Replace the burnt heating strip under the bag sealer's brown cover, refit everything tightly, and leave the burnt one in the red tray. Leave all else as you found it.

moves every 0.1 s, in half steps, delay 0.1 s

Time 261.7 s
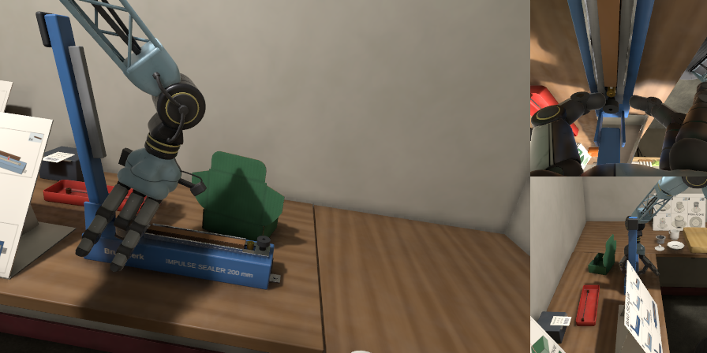C520 R440586402471596503489500401035t500469658i530625657m500527660r470624657e395441347

R490498510500456500500
R503498503500432500500t500499500
R502498499500420500500
R500500500500432500500e502514512
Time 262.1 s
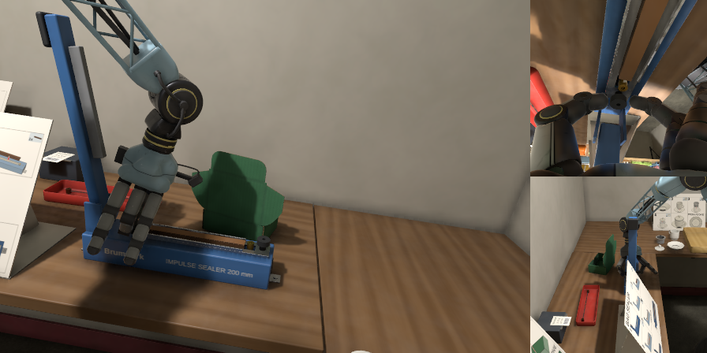C520 R437586405472596495519500402032t500472657i530625657m500527660r470624657e396443349

R500500500500454500500t500501500m500499500
R500500500500478500500t500505500m500495500
Rt500508500m500492500
Rt500511500m500489500
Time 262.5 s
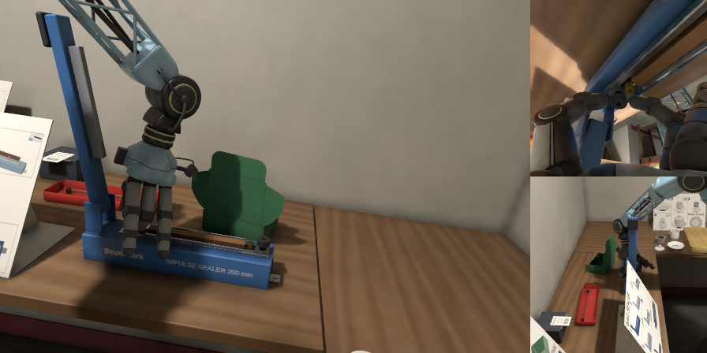C520 R437586404476596485553500415031t500472657i530625657m500526660r470624657e396445350

Rt500501500i500499501m500497499
Rt500506495i500495504m500487492r500495504
Rt500513491i500493506m500476484r500493506
Rt500518489i500493506m500471481r500493506
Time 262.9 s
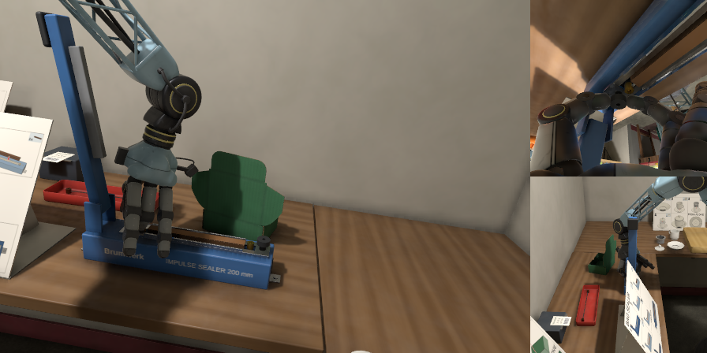C520 R437586404476596485553500415022t500476657i530622659m500521659r470622659e396445350

Rt500516491i500492506m500473483r500492506
Rt500519491i500492506m500471483r500492506
Ri500492506r500492506
Rt500519490i500492505r500492505
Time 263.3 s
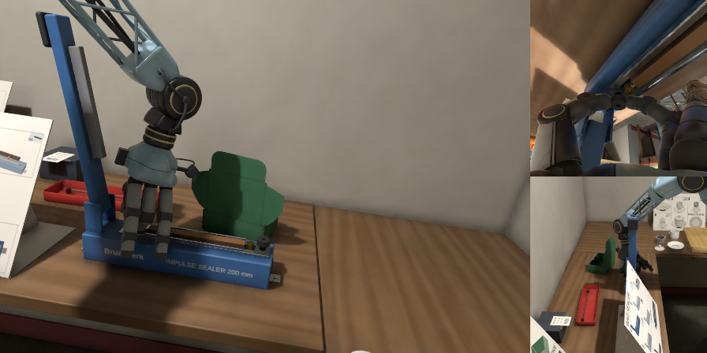C520 R438586405476596485553500415020t500477657i530613666m500520658r470613666e396445350

Ri500492505r500492505
R499498498500502500500i500493504r500493504
R499498498500514500500i500493504r500492504
R499498498500528500500
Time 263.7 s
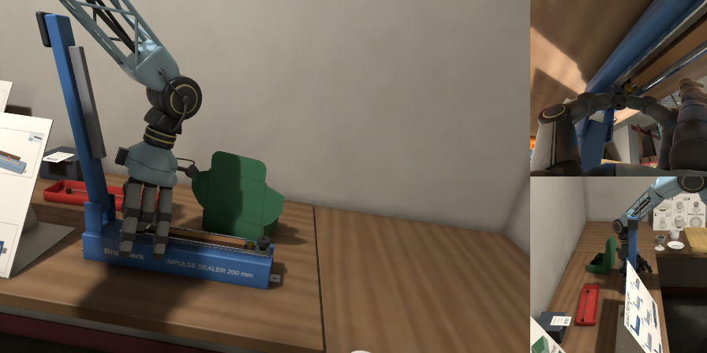C520 R438586405475596485551500414019t500478657i530604672m500520659r470604672e396445350

R499498498500536500500i500495502r500494503
R499498498500536500500r500494502
R497498500500536500500i500497501
R497498500500538500500t500516491i500496502m500473484r500497501
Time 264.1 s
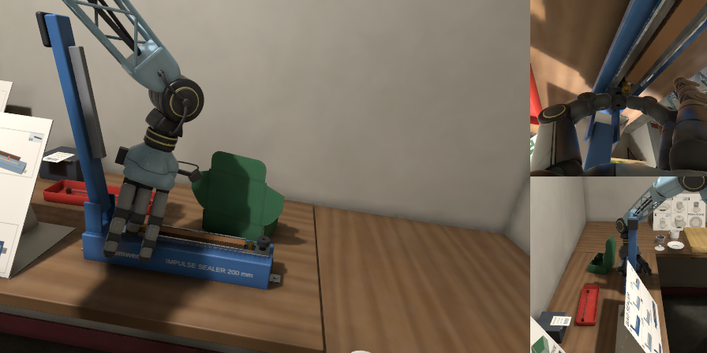C520 R437586405472596491529500404020t500478657i530598675m500520659r470596676e396444349

R499498498500538500500t500518490m500470482
R499498498500536500500
R497498500500536500500e487494493
R498498501502536499500
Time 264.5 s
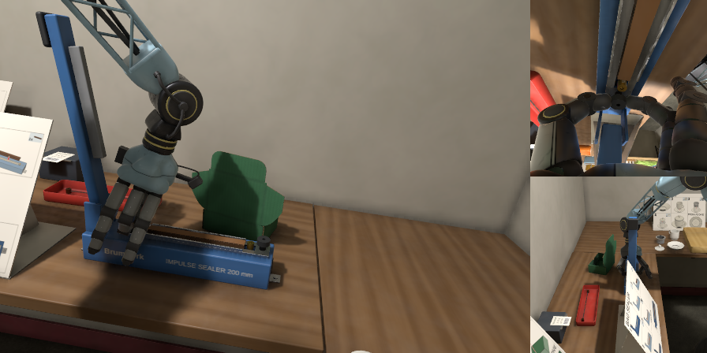C520 R437586405471596499503500400019t500478657i530595677m500520659r470594676e395442348

R500498500502538499500
R500498500500538500500
R498498501499536498500
R498498501499536498500t500516491m500473485
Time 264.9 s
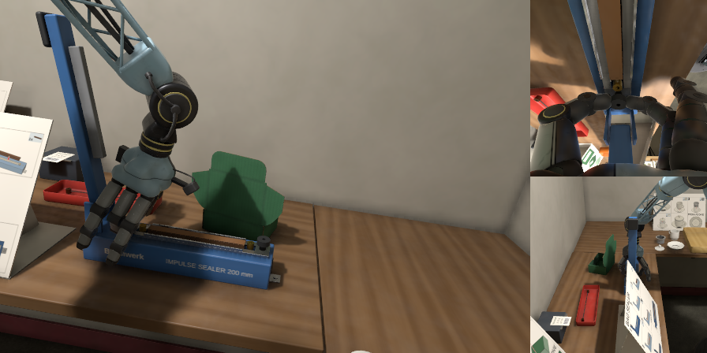C520 R437586405471596507476500403019t500478657i530594677m500520659r470594676e393441346

R498498501500538500500t500518489m500471482
R500498500500538500500
R500498500500536500500
R498498501500536500500
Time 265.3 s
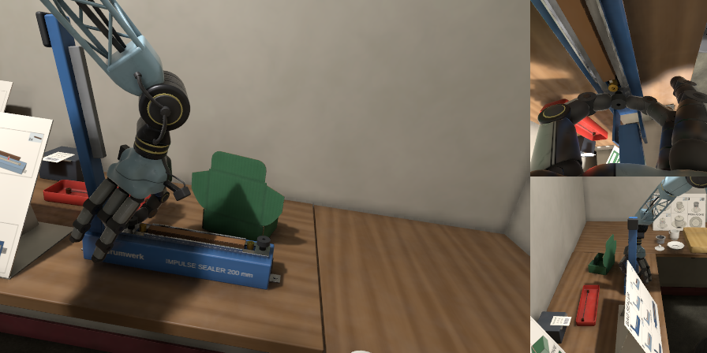C520 R437586405474596514452500413019t500478657i530594677m500520659r470594676e391439344

R498498501500538500500e477496493
R500498500499536498500
R500498500499522498500
R500498500
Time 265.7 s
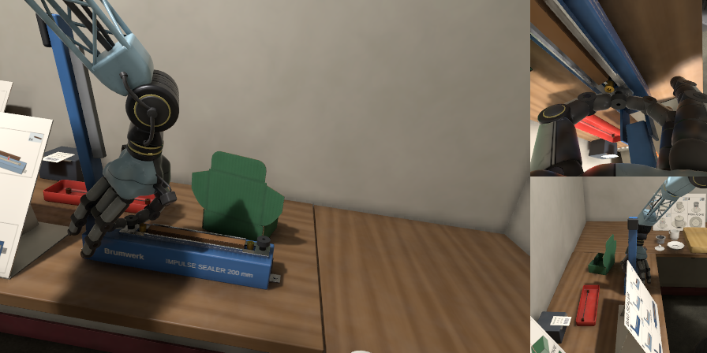C520 R437586405478596520432500427019t500478657i530594677m500520659r470594676e387439343

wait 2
Rt500510495m500484493
Rt500501500m500499500
Rt500499500
Rm500500499
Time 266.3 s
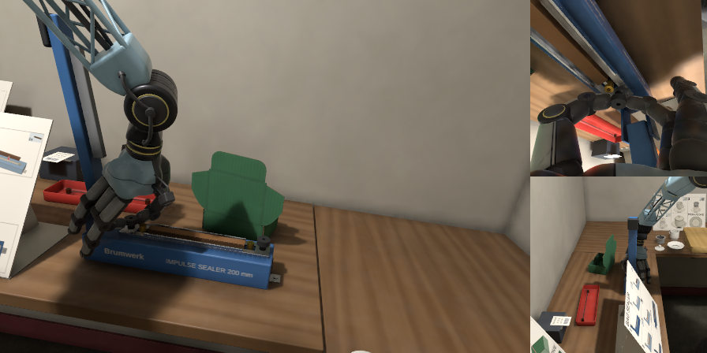C520 R437586405479596520431500428020t500477657i530594677m500521659r470594676e387438343

Rt500499499m500499499
Rt500499499m500500499
Rt500496499m500503500
hold
Rm500503500
Rt500499500i500510495r500510495
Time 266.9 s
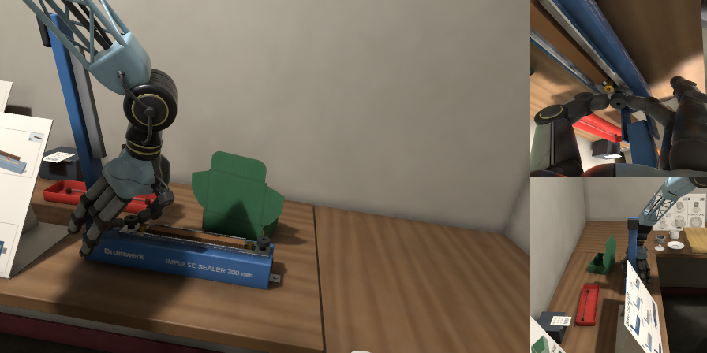C520 R437586405479596520431500428028t500473657i530594677m500524659r470594676e387438343

R500500500500484500500t500500501i500517491m500501501r500517491
R500500500500452500500i500523486r500517491
R501500502501422502500i500519487r500516490
R503500500501402502500i500513490r500514490
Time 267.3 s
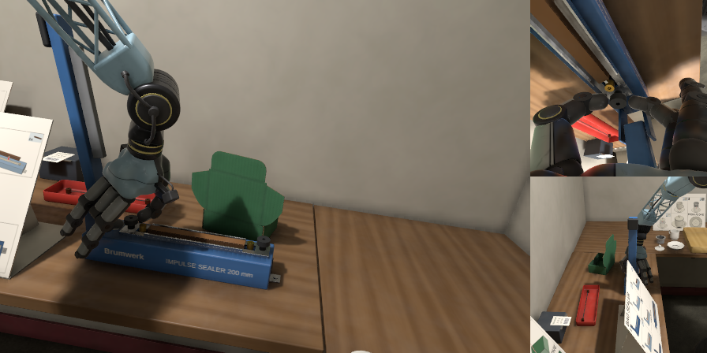C520 R437586405477596516442500418031t500472657i530610669m500526660r470609669e388439344

R503500500501394502500i500508493r500511491e529522526
R500500500500392500500r500507494
R500500500500402500500
R503500500498418501500r500502498
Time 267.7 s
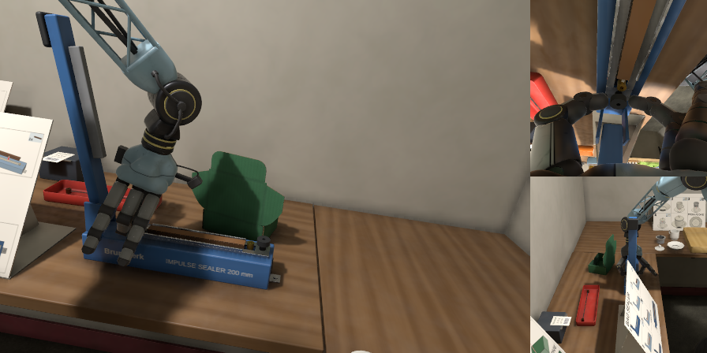C520 R437586405472596496513500401031t500472658i530623658m500526660r470622659e395443348

R503500500498446501500t500503500i500501499m500497500
R498500501500476500500t500507500m500493500
Rt500510500m500490500
R499498498500500500500t500501499i500500501m500497498r500500501
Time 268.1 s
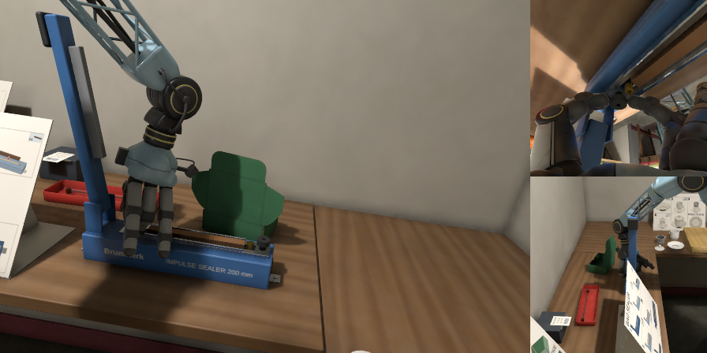C520 R437586405476596485553500415026t500474658i530624657m500523660r470624657e396445350

Rt500507495i500495504m500486492r500496504
Rt500514490i500493506m500475483r500493506
R500500500t500518489i500490508m500471481r500493506
Ri500493505r500492506
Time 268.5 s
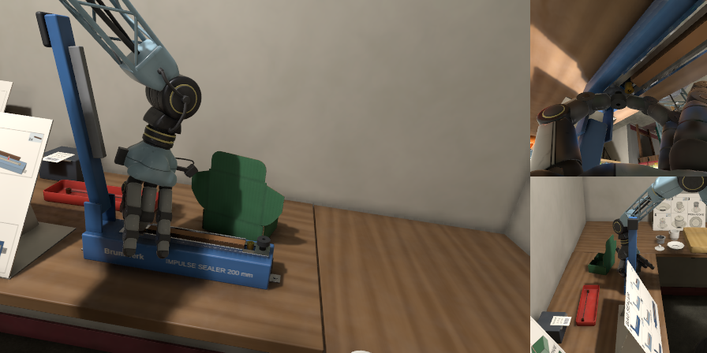C520 R437586404476596484553500415021t500476657i530618662m500520659r470621660e396445350

Rt500519490i500496503m500471482r500492506
Ri500498501r500492506
Rr500492505
Ri500501499r500492505
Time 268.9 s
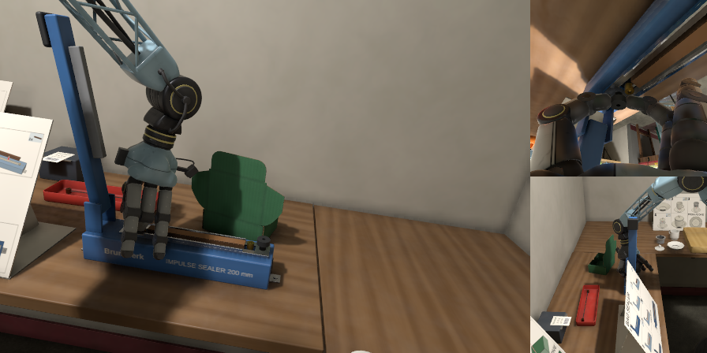C520 R437586405475596484553500415020t500477657i530607671m500520659r470612667e396445350

Rr500492505
R499498498500508500500r500492505
R499498498500522500500
R499498498500534500500
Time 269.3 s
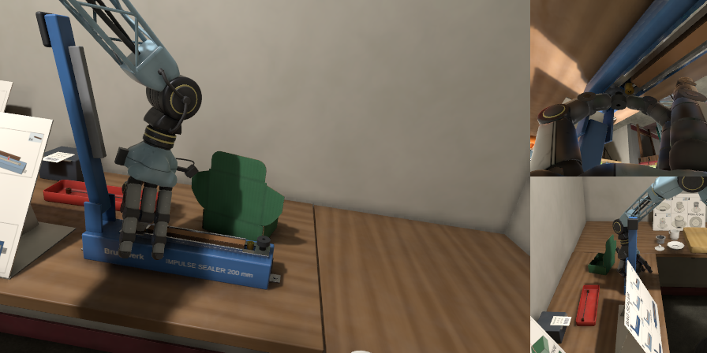C520 R437586405475596485552500414020t500477657i530604673m500520659r470603673e396445350

R499498498500538500500
R500498500500538500500e491494495
R500498500500536500500
R500498500500536500500
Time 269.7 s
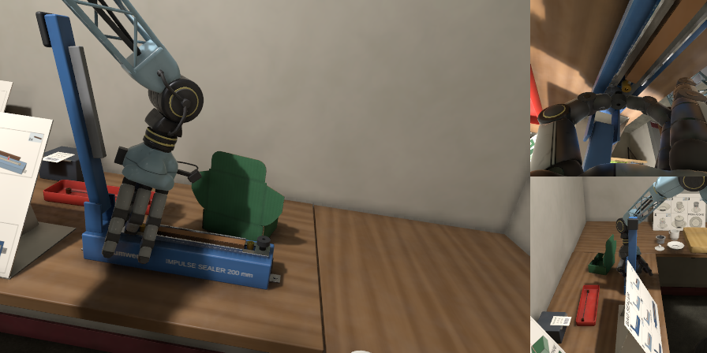C520 R437586405472596492529500404019t500478657i530604673m500520658r470599675e396444349

R500498500500538500500
R500498500499538498500
R500498500499538498500
R500498500502532499500
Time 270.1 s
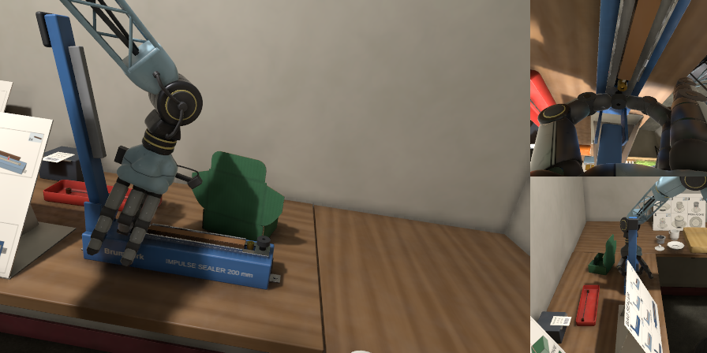C520 R437586405471596499503500400019t500478657i530604673m500520658r470599675e395442348

R500498500500524500500
R500498500500516500500
R500498500500514500500
R500498500500514500500i500504497m500471484r500500499
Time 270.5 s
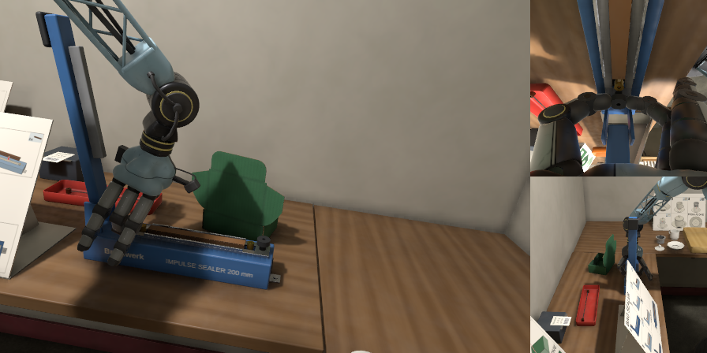C520 R437586405471596504486500401019t500478657i530604673m500520658r470599675e394441347

R500498500500514500500
R500498500500512500500r500499500
Rr500496501
hold
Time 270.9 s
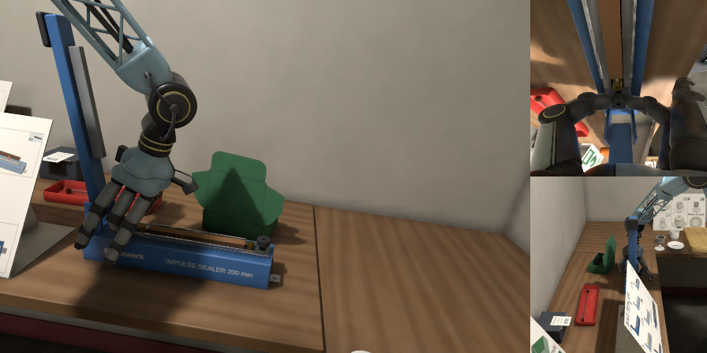C520 R437586405471596507478500402019t500478657i530602674m500520658r470599675e393441346

hold
R500498500500516500500
R500498500500528500500
R500498500500534500500
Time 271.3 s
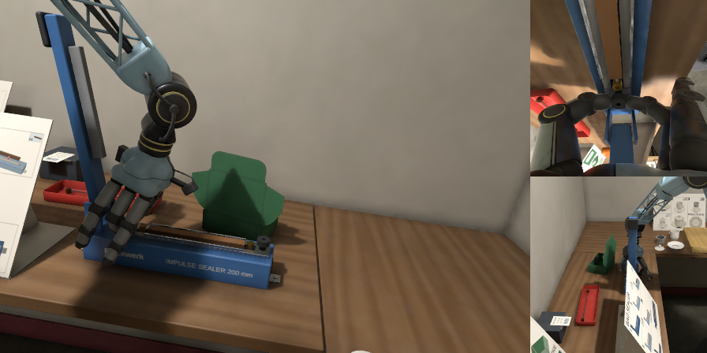C520 R437586405472596508474500403019t500478657i530602674m500520658r470594676e393440346

R500498500499536498500e481498492
R500498500499536498500
R500498500500532500500
R502498499500522500500
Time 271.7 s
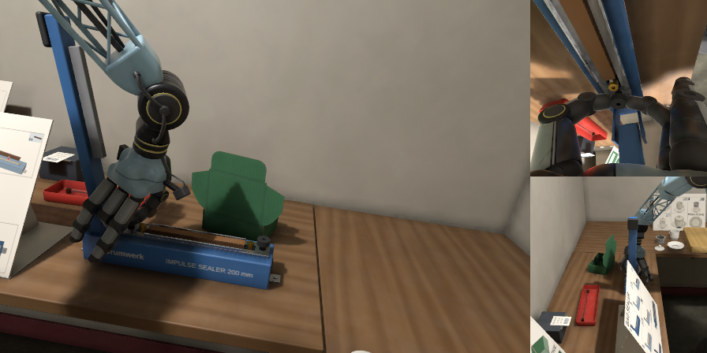C520 R437586405475596514453500412019t500477657i530602674m500520658r470594676e390439344

hold
hold
Rt500519488
hold
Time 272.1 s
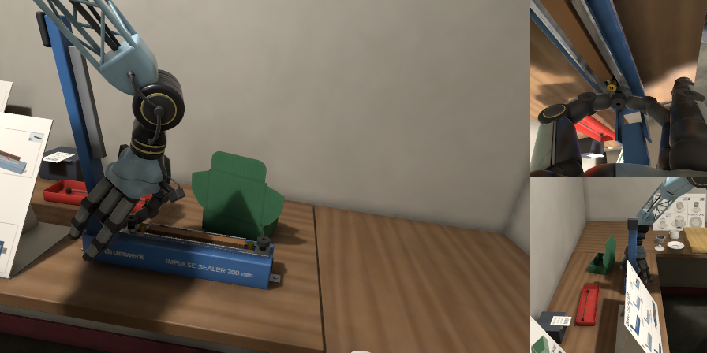C520 R437586405476596516446500416019t500477657i530602674m500520658r470594676e389439344

Rt500510494i500503498m500484493
Rt500500501i500501500m500499500
Rt500499500
R500500500m500500499
Rt500500499m500500499
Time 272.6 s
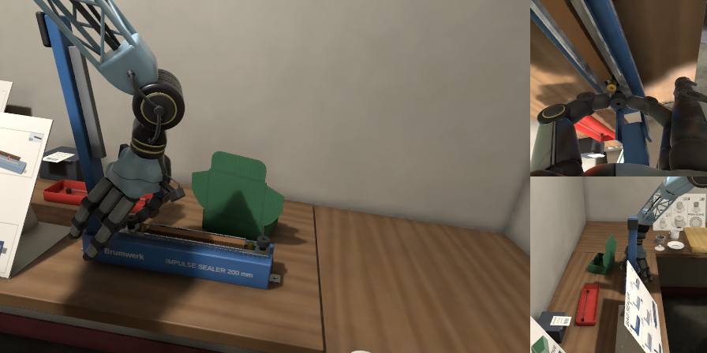C520 R437586405476596516445500416023t500475659i530601674m500522659r470594676e389439344

Rt500499499r500502499
Rt500495499i500505497m500504500r500507497
Ri500513491m500505501r500515492
Rt500496500i500515489m500505502r500522487
Rt500499500i500510493m500502501r500519488
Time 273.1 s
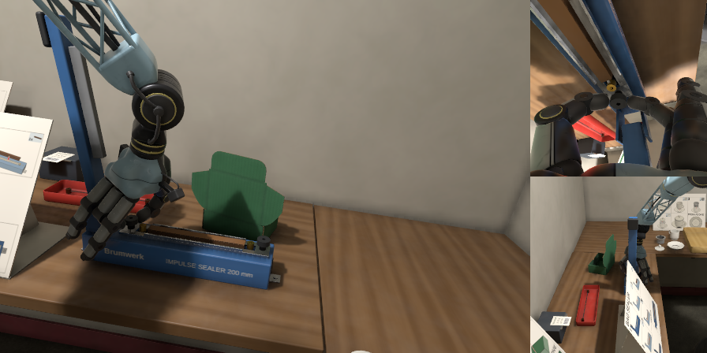C520 R437586405476596516444500417030t500472657i530607671m500525659r470601673e389439344

R500494500i500511491r500515489
R500484497i500509493r500509493
R500474497t500498501m500501500
R503472497
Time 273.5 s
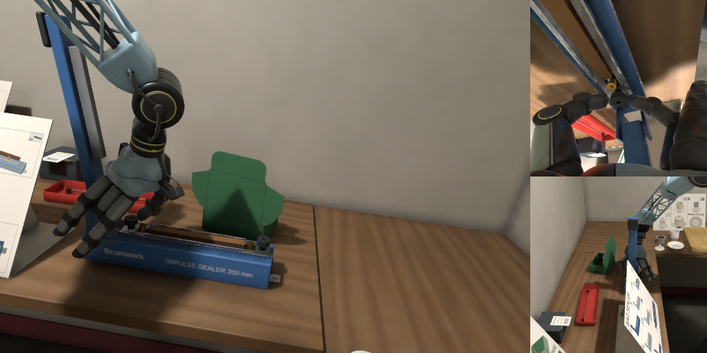C520 R437584405476596516444500417033t500471657i530620661m500527660r470622659e389438343

R516472497i500502498r500501499
R536474497m500501500
R559478493499494498500i500501499e521502506
R581488491498486494500e526514520
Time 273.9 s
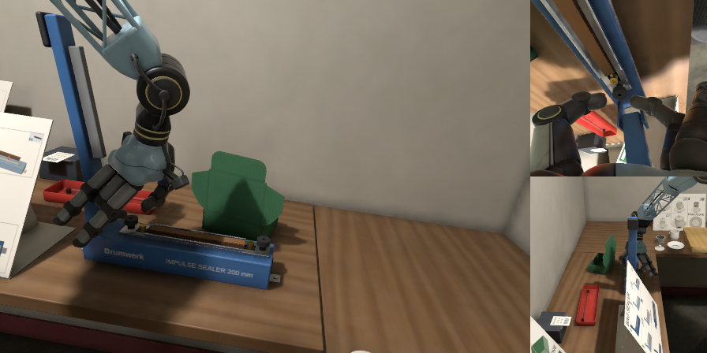C520 R440579404476596516444500417035t500469658i530624658m500528660r470624657e390435340

R595496493496482488500
R603498491494480487500
R603500491494478487500
R603500491494476487500
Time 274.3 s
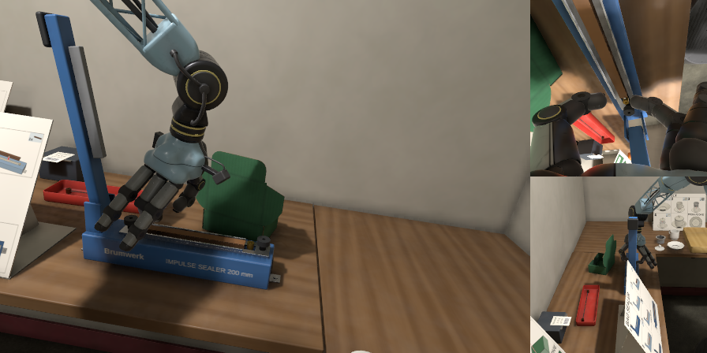C520 R459577402481598511455501411036t500469658i530624657m500528660r470625657e397439345

R603500491496476485500
R603498491496478485500
R603500491496478485500
R603500491496478485500e539528523
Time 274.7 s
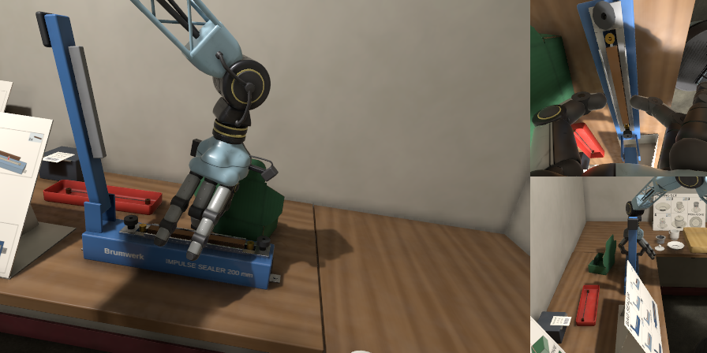C520 R481577400489599505471501404036t500469658i530624657m500528660r470625657e406444350

R595500490497480487500e535526521
R582502490497482487500
R559510493498488491500
R534524498499494496500
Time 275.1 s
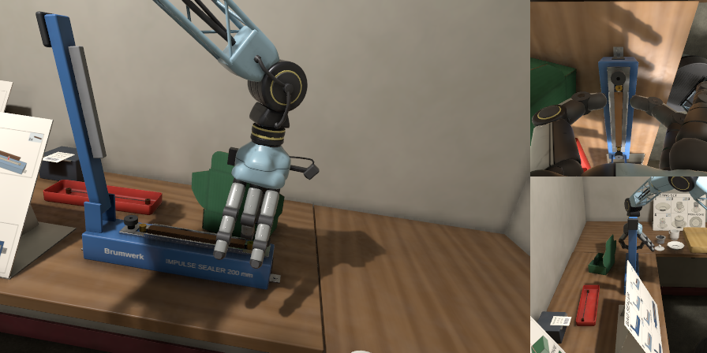C520 R501577398498600501486500401036t500469658i530625657m500528660r470625657e414449354

R513532500500498497500
R504530499
R499524498
R500520500
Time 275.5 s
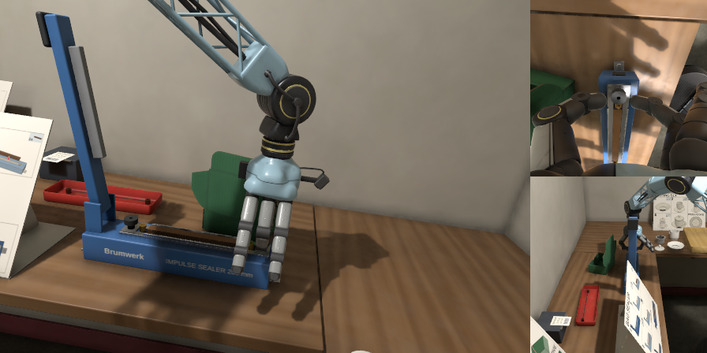C520 R506582398500600500489500401036t500469658i530625657m500528660r470625657e418453356

R498516501
hold
hold
hold
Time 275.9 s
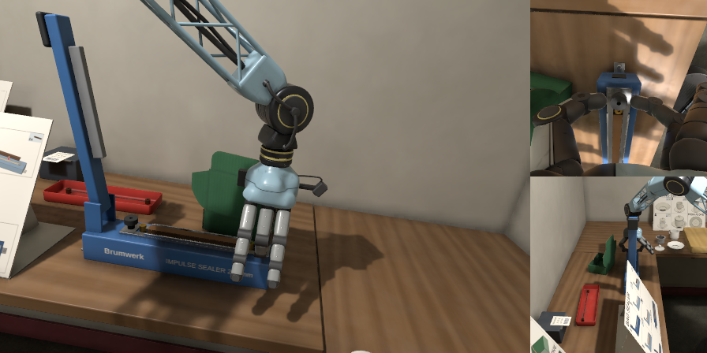C520 R506586398500600500489500401036t500469658i530625657m500528660r470625657e418454357

R513500500t500501500m500499500
R523500502502500499500
R525498515512500498500
R519494526522500498500
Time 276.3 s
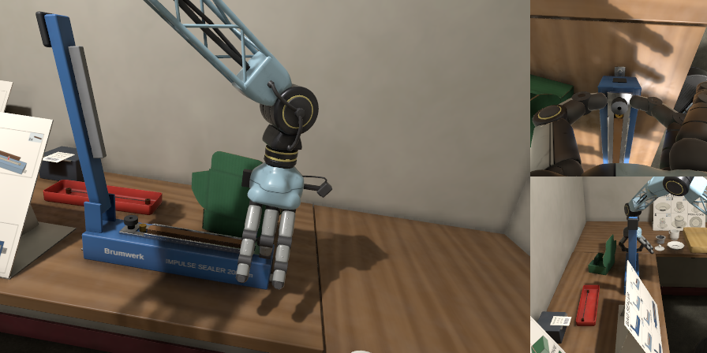C520 R509586398500600501489501401035t500470658i530625657m500528660r470625657e420455357

R495494519519500498500
R469496510
R452498508
R448500509498500501500m500494498
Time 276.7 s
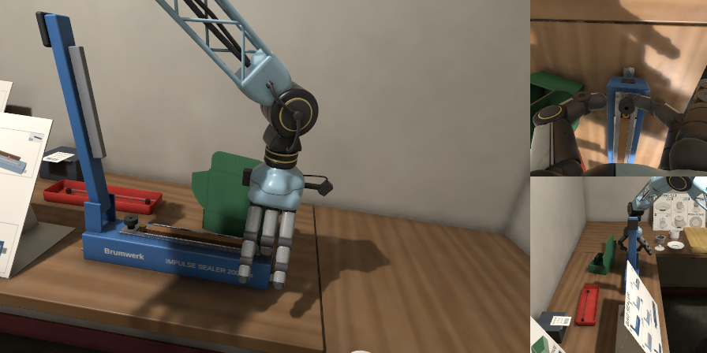C520 R508585401502599511489511401040t500470658i530625657m500533662r470625657e422451354

R459504482488500502500m500491498
R482506453477500500500m500491497
R513504456481500502500m500497499
R535502480m500501500
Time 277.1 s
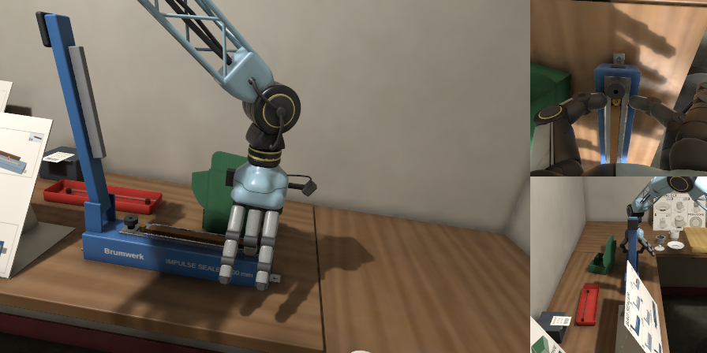C520 R501586396501600502490502401033t500470658i530625657m500526659r470625657e416450354

R546502491
R551500493500502500500t500502499
R539498517512502498500t500504498e527506499
R519494549522502498500t500505498
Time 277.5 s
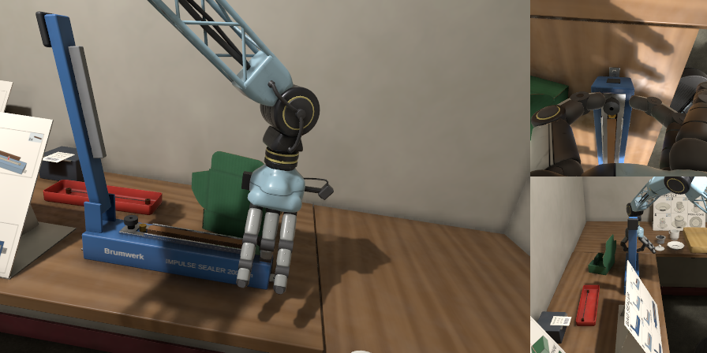C520 R510586395500600501490501401036t500468659i530625657m500527660r470625657e421453356

R484494544519500498500t500502499
R464496519
R451500509
R446502510498500501500
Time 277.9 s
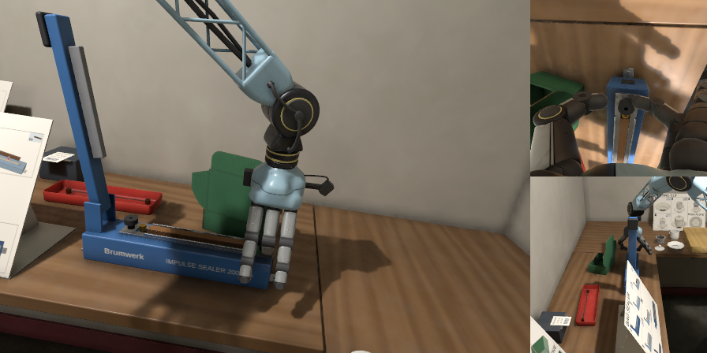C520 R508585401502599511490511401038t500471657i530625657m500532661r470625657e422451354

R453504484488502502500t500499501m500493499
R479504452478502502500m500491498
R512504454481500502500m500497499
R538502480m500500499
